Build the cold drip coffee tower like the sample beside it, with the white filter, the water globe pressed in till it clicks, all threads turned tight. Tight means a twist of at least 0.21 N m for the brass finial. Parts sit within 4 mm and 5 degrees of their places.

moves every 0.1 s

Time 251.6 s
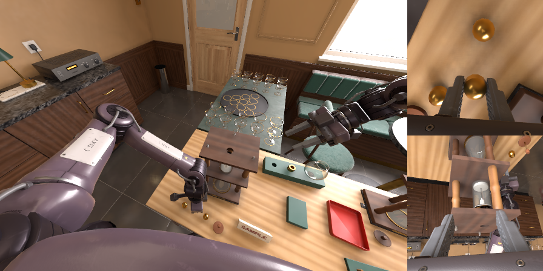C549 R575593324429570501499500400052e628533244 L494677295500600501492499600027e436567317 E511549

L499465499e495478503
L499465499e497477502
L499464499e496477501
L500463498499499500500
L502462496499498500500
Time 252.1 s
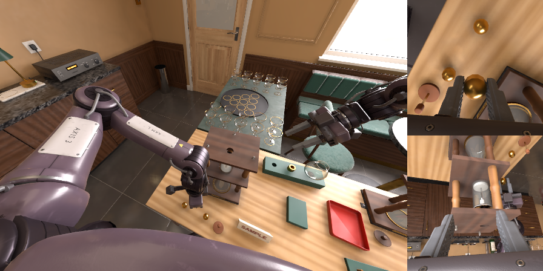C549 R575593324429570501499500400052e628533244 L494657294500600500492500600027e433554318 E511549

L506457493500495500500
L512453490500491500500e511467500
L517451489500489500500e522451496
L519451490500488500500e521451492
L522452493500487500500e517456489
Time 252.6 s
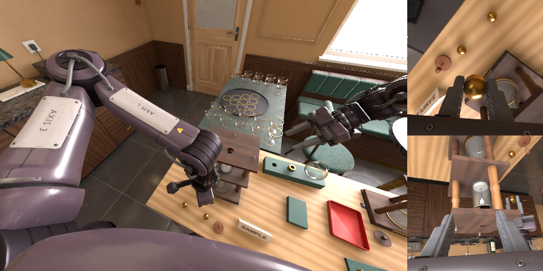C549 R575593324429570501499500400052e628533244 L501634291500600501477499597027e440533316 E511549

L524453497499487500500e515460487
L525454501499487500500e513469488
L527455505500487500500e514471486
L530457509500486500500e516470484
L532459513500486500500e519476486
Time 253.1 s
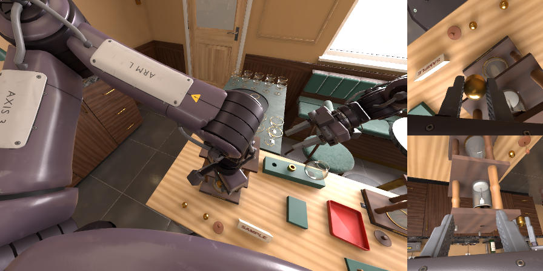C549 R575593324429570500499500400052e628533244 L516608291500600500453500588027e448514309 E511549

L533464517500486500500e522479484
L535470522500486499500e525479482
L534476526501487499500e528487486
L531483527501489500500e530496490
L527491524500490500500e528502493
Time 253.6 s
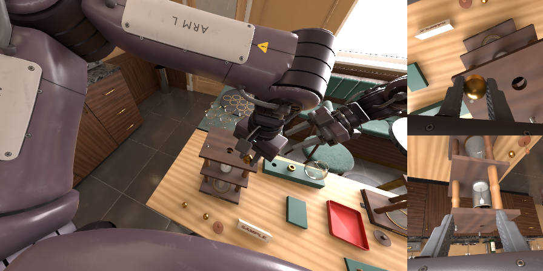C549 R575593324429570501499500400052e627533245 L536591305499600500430500572027e462506301 E511549

L522498520500492499500e524505496
L514507513501495499500
L508513507501497499500
L503513503
L500511500
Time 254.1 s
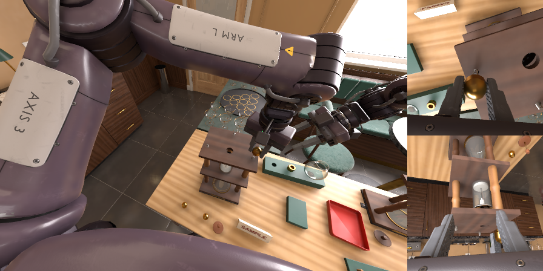C549 R575593324429570501499500400052e627533244 L544594312500600500424500565027e470509301 E511549

L498506499500500500500
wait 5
L498499499
hold
hold
L498501498
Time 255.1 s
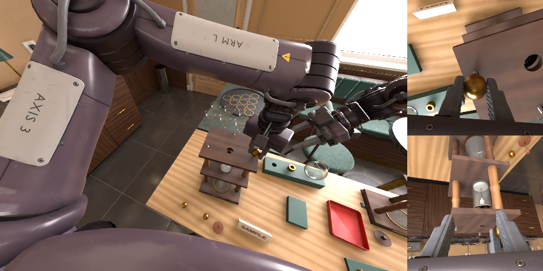C549 R575593324429570501499500400052e627533244 L544596312500600500424500565027e470510302 E511549

L497503497
L498504497
L499504498
L499505499
L498505499
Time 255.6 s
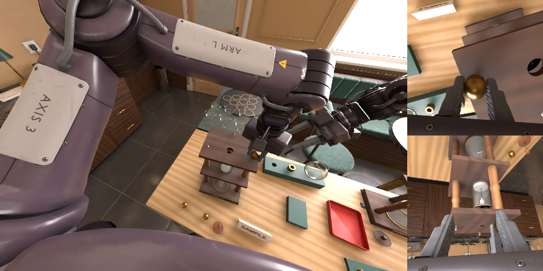C549 R575593324429570501499500400052e627533244 L544599312500600500424500565027e470511303 E511549

L498503499
hold
hold
L499501499
L499502499500504500500
L499501499500524500500
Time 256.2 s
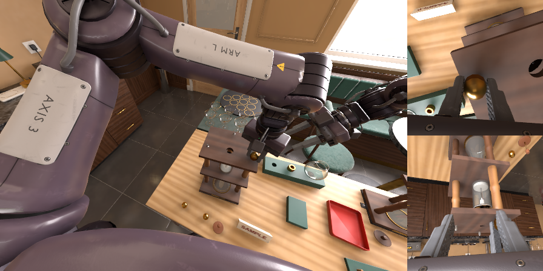C549 R575593324429570501499500400052e627533244 L544600312500600500426500567027e471512303 E511549

L499501499500545500500e504489490
L499501499500555500500
L498501499500557500500
L498501499500557500500e505487486
L498501499500557500500
